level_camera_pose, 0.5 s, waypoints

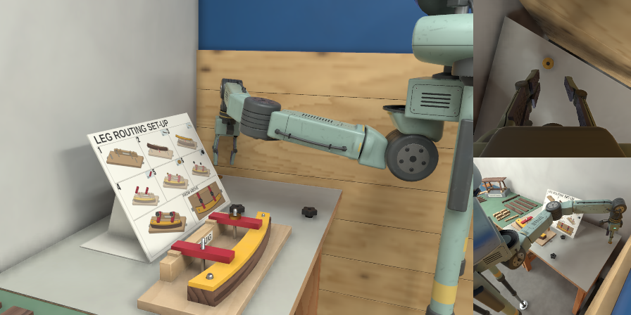R -37 348 1427, -9 99 10, 99 7 14, 45. Base. Camera 424, 1 23 97, 100 -2 0
R491587607491599510599507514045 B500500500

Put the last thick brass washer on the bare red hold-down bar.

R486595612500600500599500513045
